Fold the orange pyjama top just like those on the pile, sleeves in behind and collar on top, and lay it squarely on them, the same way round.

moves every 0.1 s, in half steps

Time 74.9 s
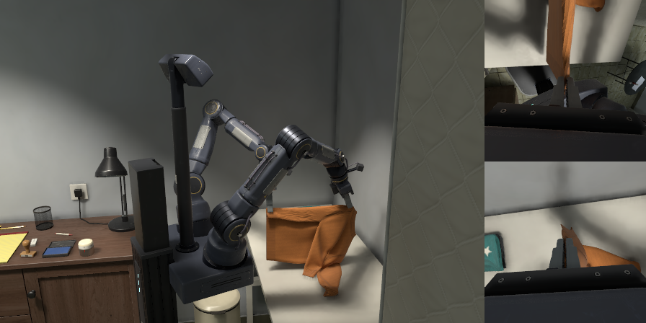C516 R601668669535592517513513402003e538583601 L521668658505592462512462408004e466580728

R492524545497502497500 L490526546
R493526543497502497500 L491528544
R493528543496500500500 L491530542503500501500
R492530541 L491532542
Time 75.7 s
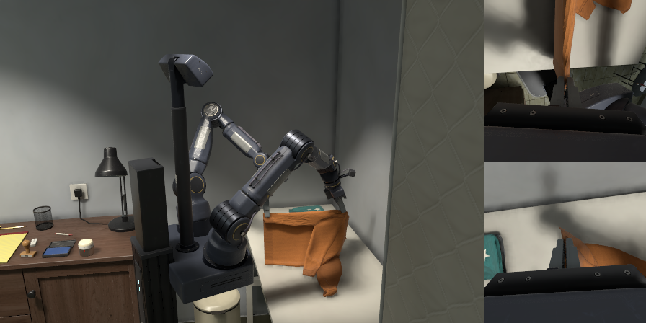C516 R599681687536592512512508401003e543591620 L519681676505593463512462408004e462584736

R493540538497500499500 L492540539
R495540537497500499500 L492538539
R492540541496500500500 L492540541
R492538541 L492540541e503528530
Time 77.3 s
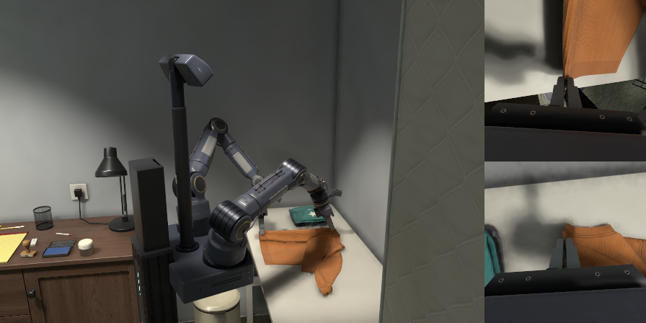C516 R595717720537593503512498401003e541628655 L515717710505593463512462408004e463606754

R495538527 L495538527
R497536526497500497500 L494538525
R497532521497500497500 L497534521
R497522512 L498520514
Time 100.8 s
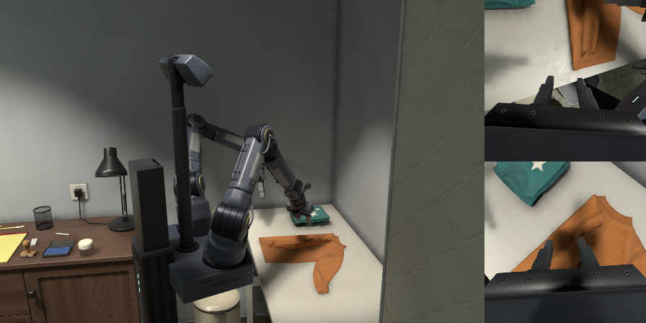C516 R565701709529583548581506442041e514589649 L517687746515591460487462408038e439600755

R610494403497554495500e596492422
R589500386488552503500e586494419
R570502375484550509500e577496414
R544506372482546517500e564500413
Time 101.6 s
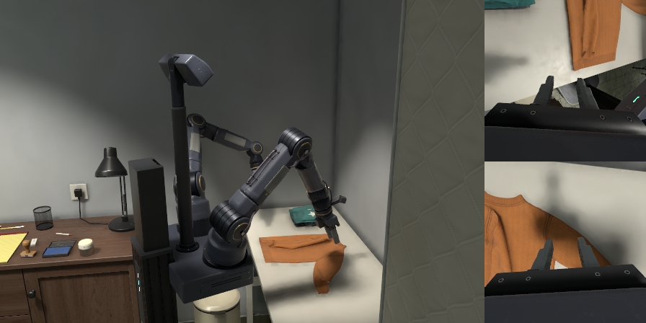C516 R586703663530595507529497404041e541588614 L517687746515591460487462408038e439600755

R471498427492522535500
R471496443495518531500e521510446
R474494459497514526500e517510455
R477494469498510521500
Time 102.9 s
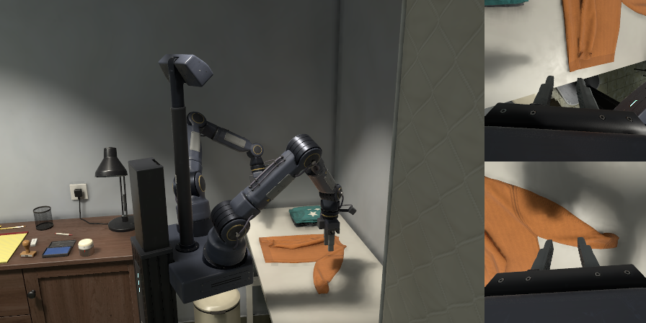C516 R579702649500600500513500401041e547591601 L518687738515592464490465407038e440596752

R512512521 L503512402509492505500
R512514521500496500500 L502514409509492505497
R511514519500496500500 L502516413510494507497
R510514517500496500500 L503520415510494507500e549488482
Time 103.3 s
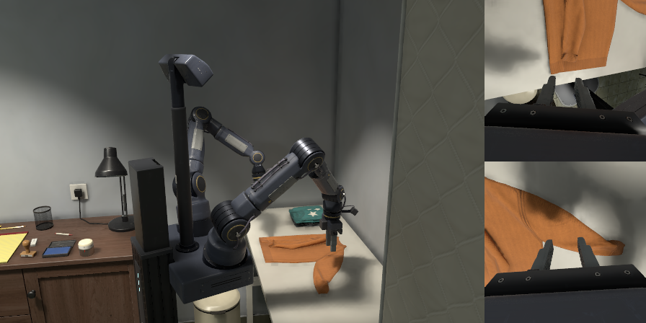C516 R581706654500600500517500401041e550595605 L518691719513595472497472404032e447590746

R510514517502496499500 L502522418510492507500e553492482
R508514516502494499500 L502524424509492505500
R508514516500496500497 L502524428511492504496
R507516515500496500500 L501526431511492506500
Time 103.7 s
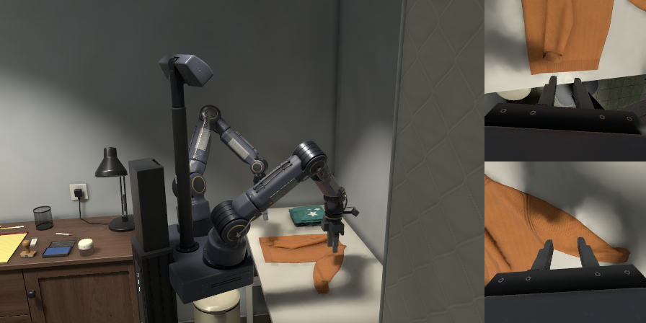C516 R584709657500600500520500402041e552598608 L519696702510597479503479402028e460588741

R508516512500496500497 L501528436510492507500
R507516510500496500500 L503528439509492505500
R506518513499496498500 L502530442510492507496
R505518511501494497500 L503530448510494507500
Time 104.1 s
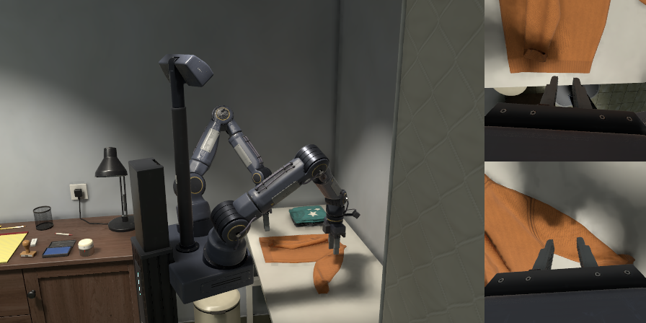C516 R585713660500600500523500403038e554602611 L519702689507599487509487401024e475587732

R504518509 L502532453509494505500
R503516507500496500500 L502536453509496505500
R503518505500496500500 L502540453509498505500
R503518505500496500500 L502546457508500503500e567528454
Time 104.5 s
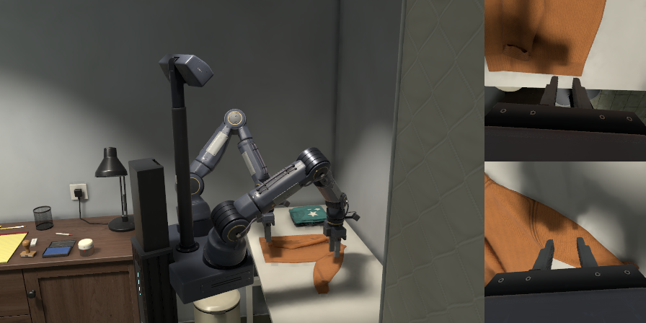C516 R587717662500600500526500403038e556605613 L520710679503600494512494401024e489590721

R502520504500496500500 L502550462508500503500
R500518504500496500500 L500548471506500504500
R498518501500496500500 L500542480506500504500
R498520501 L499536489
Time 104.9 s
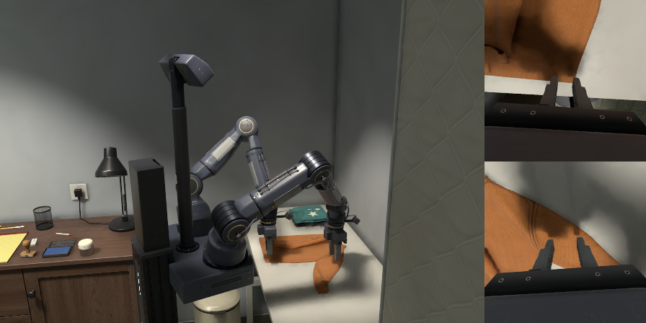C516 R587721663500600500529500404038e557608614 L521721673500600499512499401024e500596712

R500520500 L497530495
R498522501 L497526499
R497522499 L497524499
R497522499 L498520501
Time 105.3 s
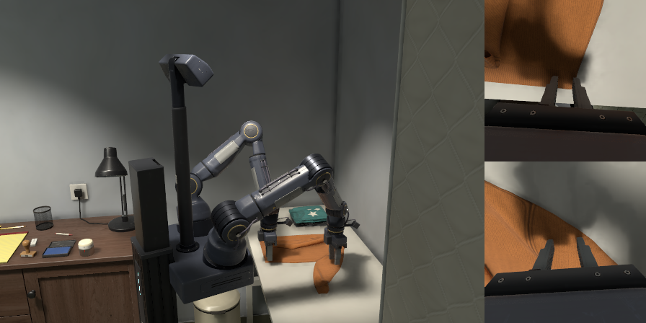C516 R587726663500600500529500404038e558611616 L521727672500600500512500401024e505600708

R497522499 L497516499
R498514501
L498502501
hold
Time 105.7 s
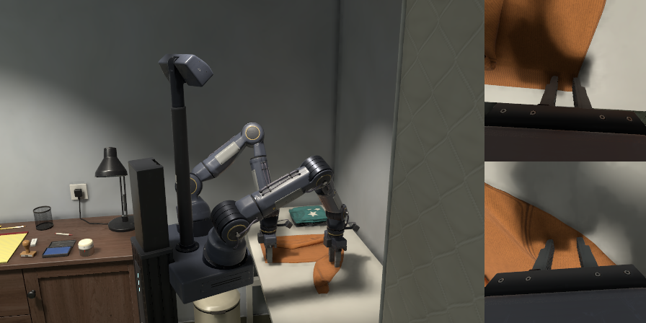C516 R587728663500600500529500404037e559613616 L520728672500600500512500401024e506601707

hold
R496504502500500500490 L498502501500500500494
R495504504500500500490 L499502503500500500490
R496504506500500500490 L498502505500500500490
R495504509500500500490 L498502505500500500490
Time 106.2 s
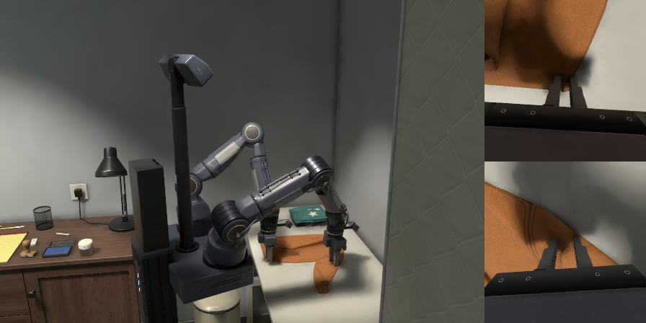C516 R587728664500600500529500404027e559613617 L520728673500600500512500401014e506601708

R494504507500500500490 L497502503500500500497
R494504507500500500490 L498502505500500500493
R495504504500500500492 L498502505500500500497
R494504507500500500492 L497502503
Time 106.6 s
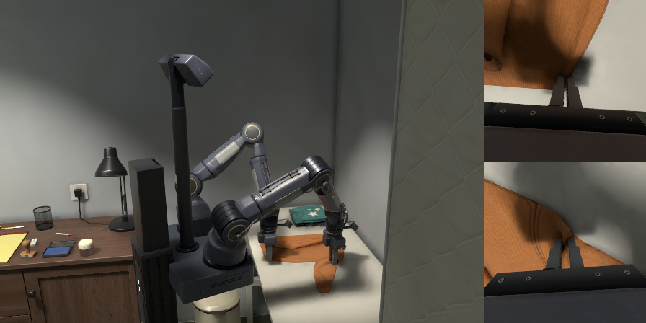C516 R586728665500600500529500404008e559613618 L520728674500600500512500401004e505601708

R496504506500500500497e504510500 L496502506
R494504507 L496502506500500500495
R494504505500500500495 L496502506
R494504507
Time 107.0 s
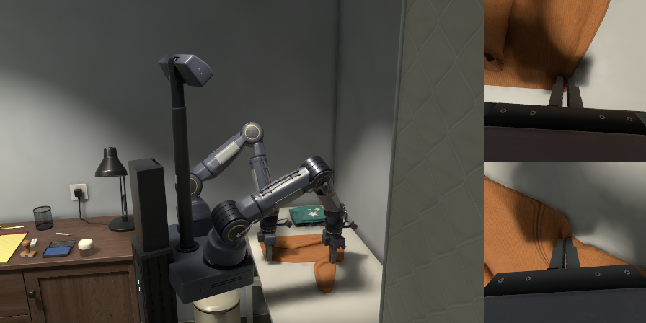C516 R586728666500600500529500404002e559614618 L520728674500600500512500401007e505601709

hold
L497502503
hold
hold
hold
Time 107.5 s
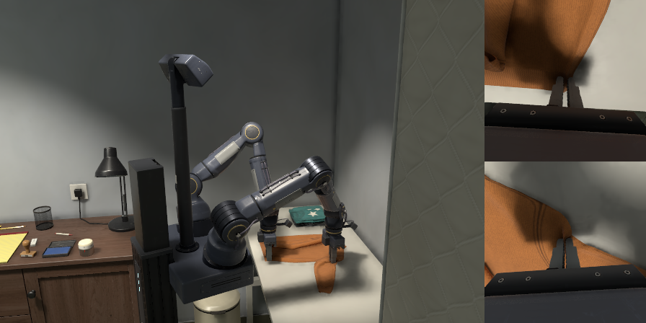C516 R586728667500600500529500404002e559614619 L520728675500600500512500401004e505601709

hold
hold
hold
R495486504500502500500 L496496502497500499500
R495468509499506498500 L497492503493500499500
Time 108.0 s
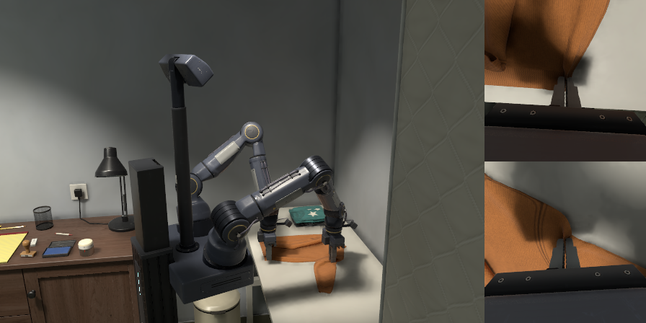C516 R586727667500600500528500404002e559614619 L520728675500600499512499401002e505601709

R498456514498508496500 L497488503490500498500
R497458517498506496500 L497488503493500499500
R496462520498506496500 L497490503493500499500
R495464522498506496500 L497492503491500500500
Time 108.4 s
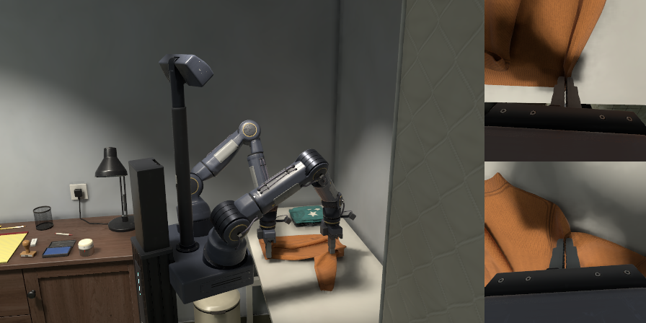C516 R585718671503600498524498403002e555608620 L520726676501600493512493401002e502600715

R496468524498508496500 L498492505490500498500
R495470527498508496500 L496490506492500497500
R494472529498506496500 L496492506493500499500
R494474534498506496500 L496494506491500500500
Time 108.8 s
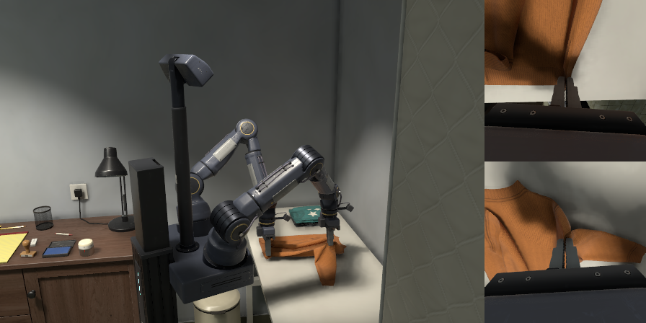C516 R585712677505600497519496402002e552605624 L520724677502599487512487402002e499600721

R493480536499508498500 L499494507491500500500
R493484536499508498500 L497494508491500500500
R493488536498506496500 L497496508493500499500
R493490536500506496500 L497498508492500497500
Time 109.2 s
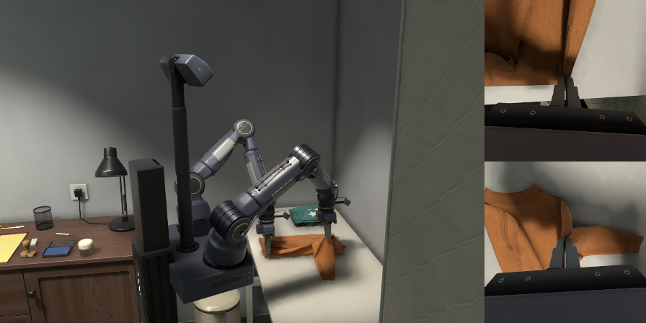C516 R584709685507600496514495401002e550606630 L520723679502598481512481403002e495601727

R493494538498506496500 L496498506488500499500
R493498538496506495500 L496498506486500498500
R493502538494506496500 L497500508486500498500
R493504536494506496500 L497500508484500499500
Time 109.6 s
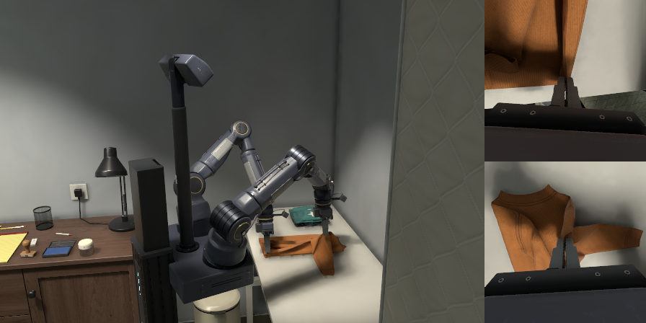C516 R583709693509599492510491401002e547609637 L519723681503596472511471405002e491604736

R494510534494506496500 L496500506484500499500
R493514532494506496500 L498502505486498498500
R495516531494504496500 L498502505486500498500
R496518528494504496500 L498502505484500499500
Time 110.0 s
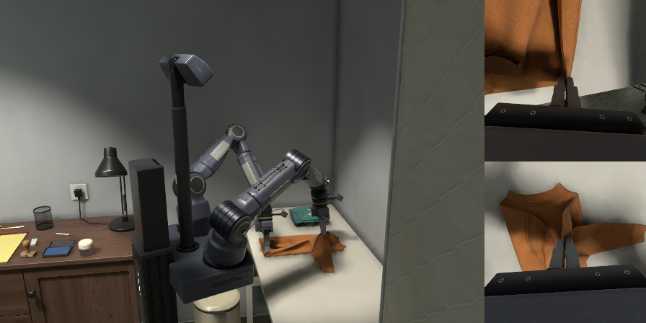C516 R582713700511599487506486401002e545615646 L519724682504592461511461409002e485611746

R496522524496506495500 L497504503484500499500
R495524522496506495500 L497506503485500496500
R498524519494504496500 L499506503485500496500
R496526515495506498500 L499504503486500498500
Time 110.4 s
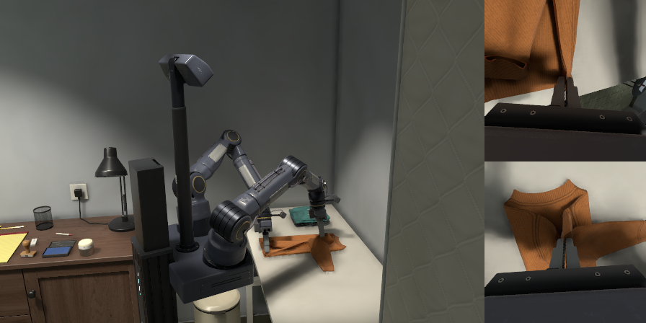C516 R581718705513598482502482402002e542623653 L519725684506587451511451414002e478620755

R496530511495506498500 L498504501486500498500
R499526507496504495500 L497504499486500498500
R499516503497502497500
hold
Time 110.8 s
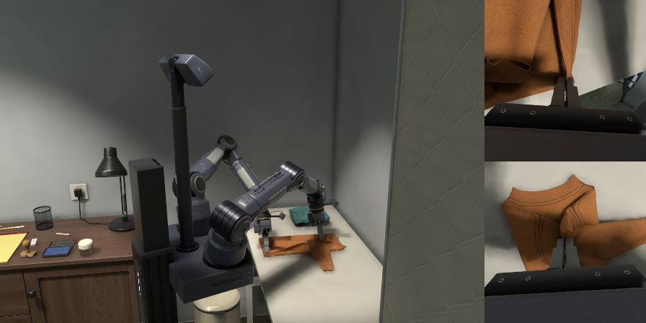C516 R581723707514597479499479402002e540630657 L519726684507583444510444418002e473627760

hold
hold
L499500498
L498500501
L497500508
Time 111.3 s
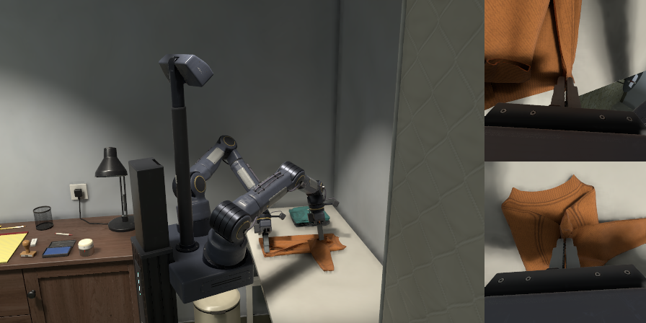C516 R581723707514597479499479402002e540630657 L519726684507583445510444418002e473627760

R499498498500500500510 L497498512500500500510
R498498501500500500508 L498494510500500500507
R499498503500500500519 L498492505500500500516
R499496503 L498494505
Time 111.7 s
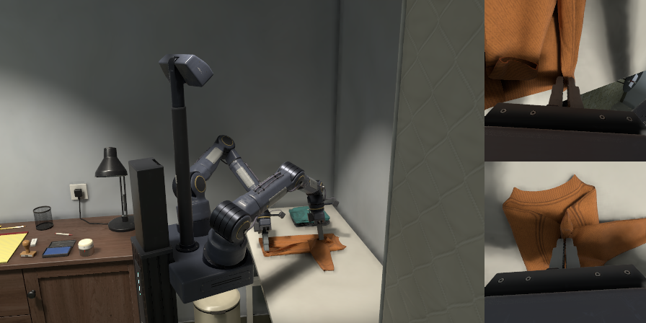C516 R581723708513597479499479402002e540630657 L518725687507583445510444418012e470627761

R498496501500502500523 L499494507500500500510
R498496501 L498494510
R497486499502500499517 L498488514500500500503
R497466499504498500500 L497476521e469496510
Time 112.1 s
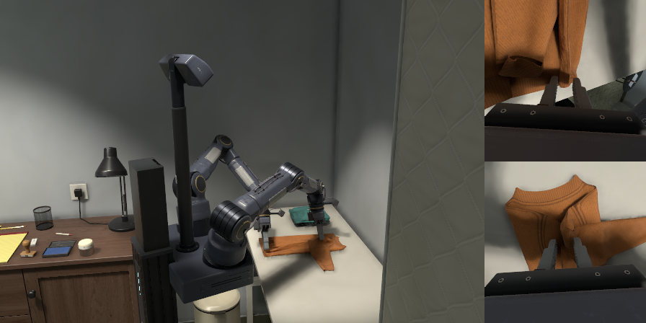C516 R581722708513597479498479402027e540630658 L518724689507583444510444418025e468627762

R497452499505498502500 L495466527
R497448499506500504500e510470480 L493462528
R497456497506500504500 L496464528500500500505
R496464495506498504500 L496466530
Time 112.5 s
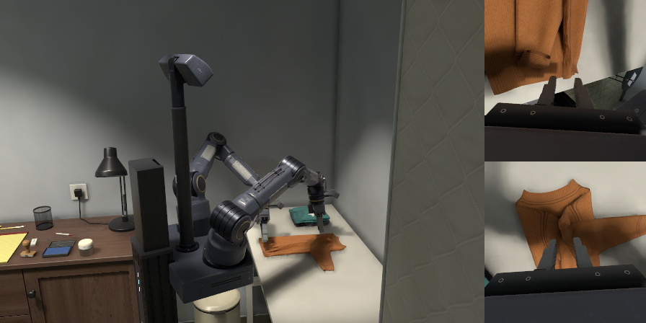C516 R580712708512598483499483401027e541623654 L517716695507583444510444418030e460623764

R495476494506498504500 L495468531
R494484483507498506500 L495470533504502498500
R496490467507498506500 L495472533505504496500
R498492448507498506500 L495472533505504496500
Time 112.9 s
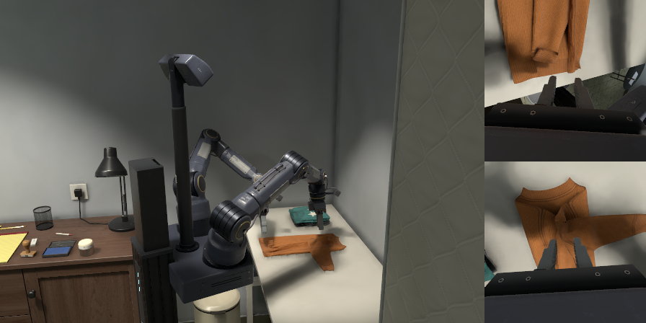C516 R579708705509599488501488401027e543616648 L517710703507584446508445417030e453619764

R496492434507498506500 L495472533504504498503
R498492419507498506500 L496472535505504497500
R498494409506496504500 L497472537505504497504
R498494406504496505500 L495474537505504497500e473492499
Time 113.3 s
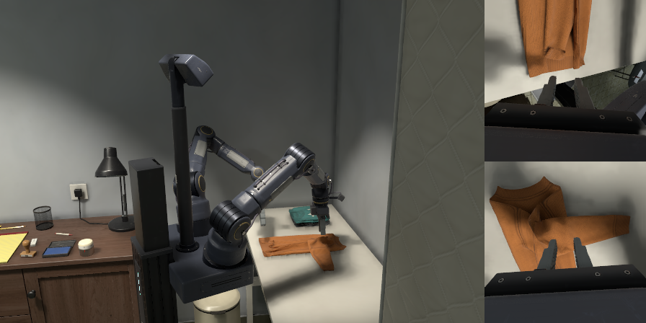C516 R579707689506600493504493400027e547605634 L516705711508585448505448415034e447615763

R498496409505498506500 L495474537505504496500
R499496408505498506500 L496474539505504496500
R498496419507496506500 L498474538504504498500
R499496432507496506500 L498476538504504498500
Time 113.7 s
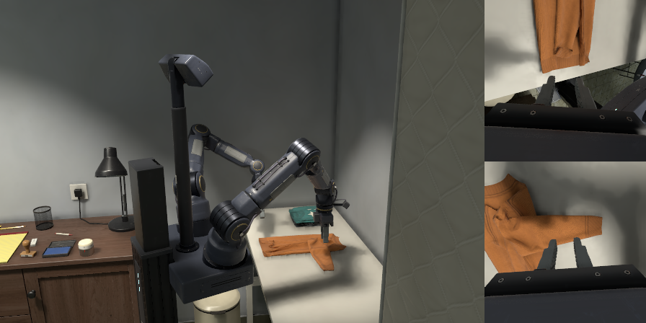C516 R578707671502600498506498400027e549598619 L515699719508587451501450413034e442613762

R499500445504498505500 L499476540505504496503
R499506454 L498478543505504496500
R500514462 L498478543505504497504
R502522466e511508482 L496478544505502497500
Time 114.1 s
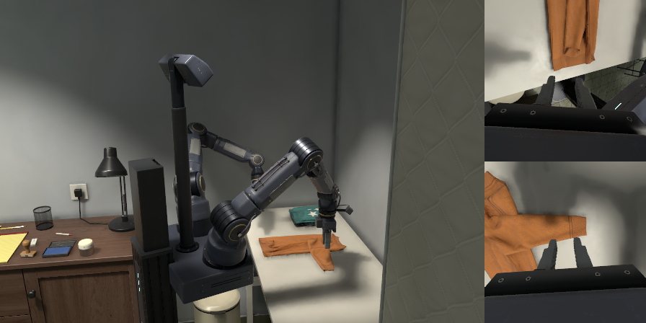C516 R578707662500600500507500400027e549596612 L515695727509588453498453412034e439611761

R501528469 L496478544505504497504
R498536472 L498480543505504496500
R500540476 L499482545505504496500
R500544480 L498482547504504498500
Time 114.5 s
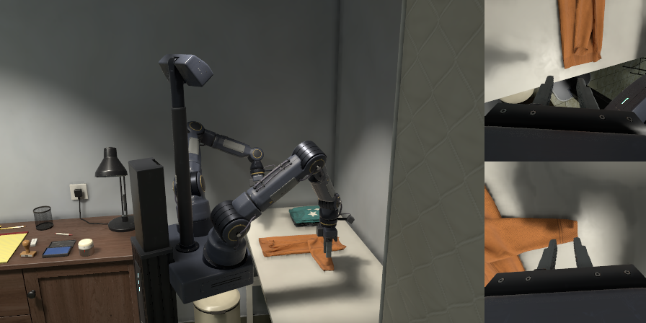C516 R579715656500600500507500400027e552599610 L515691738510589456494456410039e436610761

R499536487 L498486538504504498500e495508504
R499520494 L499492518
hold
L499498498
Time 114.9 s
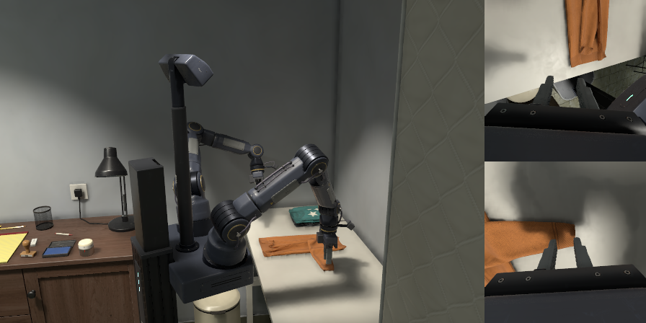C516 R579720655500600500507500400027e554601611 L515689743510590457492457410039e435610761

hold
R499502498
R499514498
R499524498
R499526498
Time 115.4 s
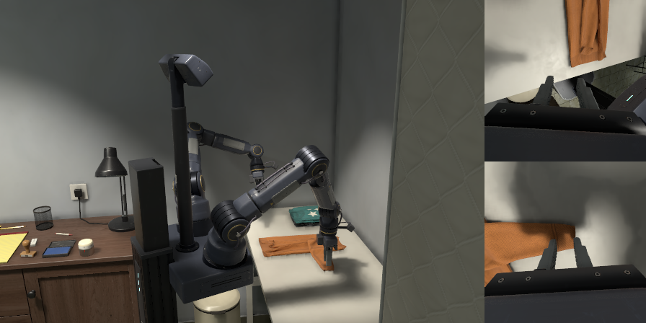C516 R579723655500600500507500400027e555603612 L515689743510590457492457410039e435610761

R498526501
R500526500
R499522498
R499510498500500500497
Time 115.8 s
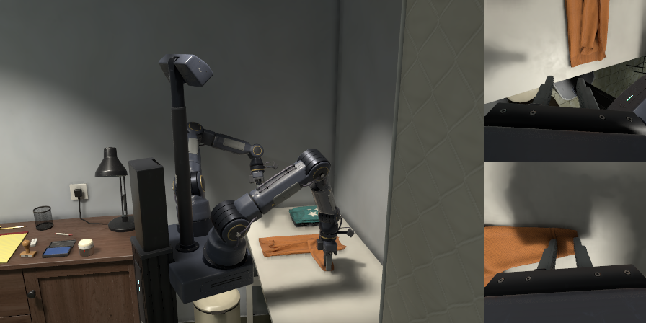C516 R579728655500600500507500400027e556607614 L515689743510590457492457410039e435610761

R497502499500500500490
R498504501
R499504503
R498504505
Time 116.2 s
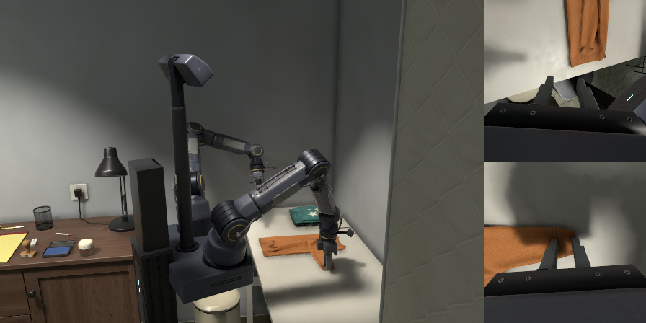C516 R579728655500600499507499400023e556607614 L515689743510590457492457410039e435610761

R495504504502500499491
R495504504
R497504503500500500497
R495504504
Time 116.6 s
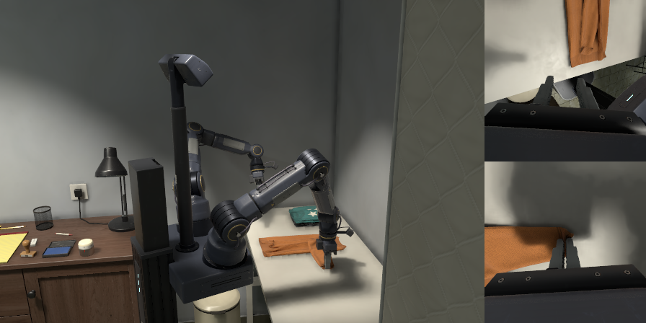C516 R579728656500600500507500400003e556607615 L515689743510590457492457410039e435611761

R495504504
R495504504
R495504504
hold
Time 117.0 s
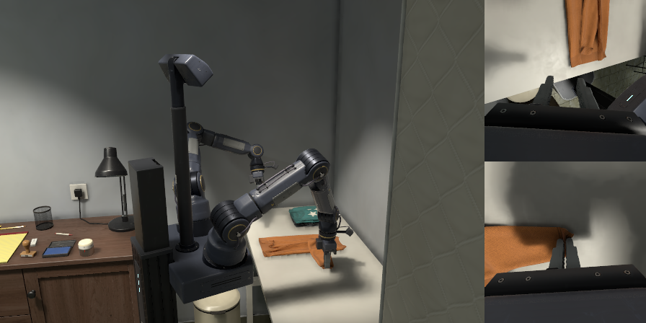C516 R578728657500600499507499400003e556607616 L515689743510590457492457410039e435611761

hold
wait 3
R496500502
R493478508498502501500
R490454516498506501500 L498498501502502499500
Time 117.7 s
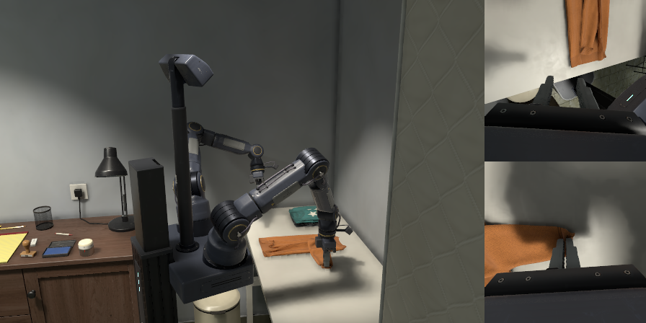C516 R578727658500600499507499400003e555606616 L515689743510590457492457410039e435611761

R487438519496508500500 L498498501501504497500
R485438520496510500500 L498498501501504497500
R484444523496510500500 L498498501502504499500
R485444525496508500500e483480506 L499498503502504499500
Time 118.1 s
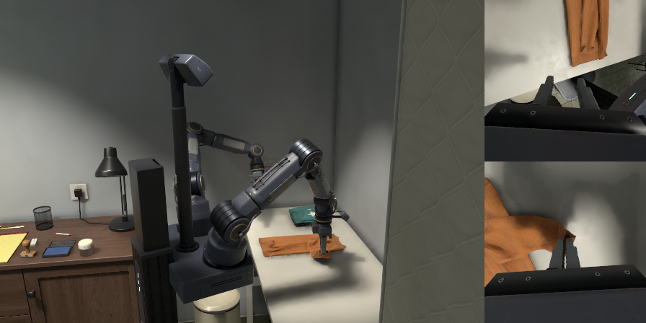C516 R575713664500600496499496400003e550599618 L515689744510590457489459410039e435611761

R484448527496508500500 L499500503502504499500
R482450528496508500500 L498500501502504499500
R481454531496508500500 L498498501502504499500
R481458531496510500500 L498498501502504499503
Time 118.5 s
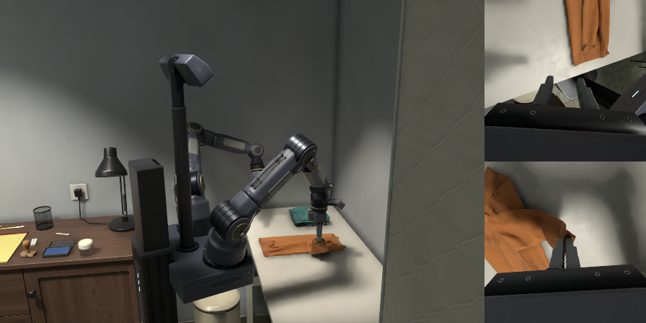C516 R572703670500600492493492401003e546595620 L515689745509590458486459410039e435611761

R479460536496512502500 L498498501501504497500
R478462543498514501500 L498498501501504497500
R476462553500516500500 L498498501
R474462558502516499500 L498498501502502499500
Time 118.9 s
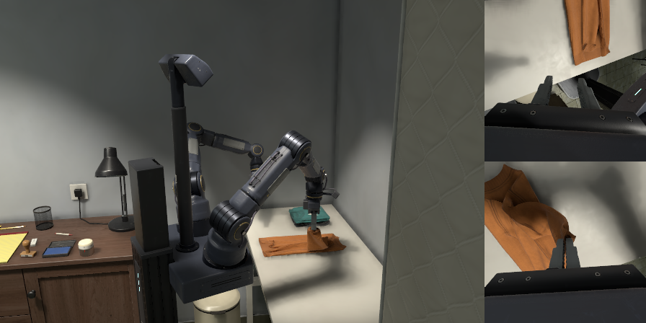C516 R567695680499600491483491402003e542593625 L515689745509590458483460410042e435611761

R473462561502516499500 L498498501504504498500
R470464564500516500500 L498498501
R471468562500516500500 L498498501502504499500
R470470560501516502500 L499498503502504499500
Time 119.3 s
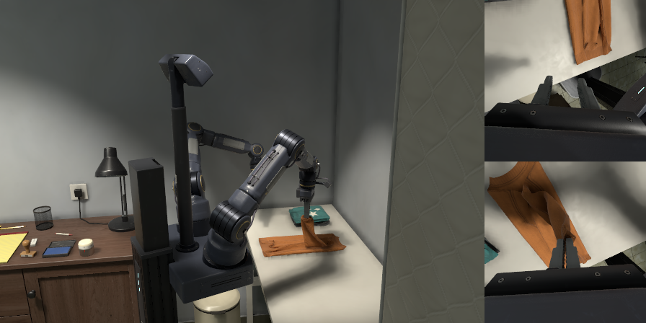C516 R562689693498600491473491404003e537593633 L514689746509591459481462410042e435611761

R471474551501516502500 L500498500502504499500
R471478542500516500500 L500498500502504499500
R472484530500514500500 L498498501502504499500
R472490520502516499500 L498498501501504497500
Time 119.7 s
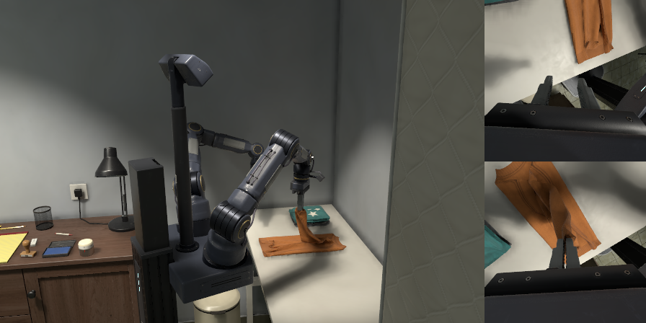C516 R555684703496600492461491408003e533594640 L514689747508591460477463410042e435611761

R471500504505518497500 L498498501501504497500
R471506498506518495500 L498498501502504499500
R469514495508518494500e491486491 L498498501502504499500
R466522494509518496500
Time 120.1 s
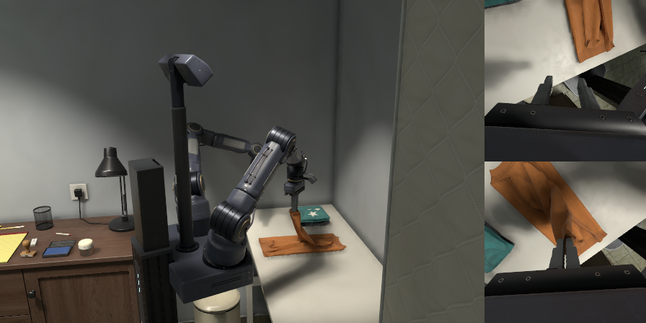C516 R550686703499600496450496413003e530591639 L514689748508592461475464410042e435611761

R465530492509518496500 L498498501502504499500
R461534492508520494500 L498498501502504499500
R461538492508520494500 L498498501502504499500
R464538493508520494500 L498498501502504499500
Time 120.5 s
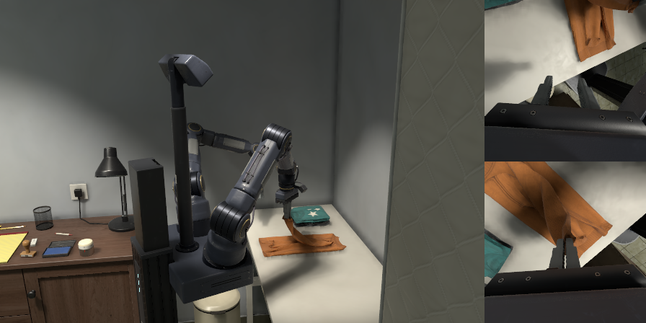C516 R542693702502600502438503421003e527589639 L514689748508592461472465411042e435611762

R468538493508518494500
R467538491506518495500 L500498500501504497500
R471538489505518497500 L498498501501504497500
R473538488504520498500 L499498503502504499503
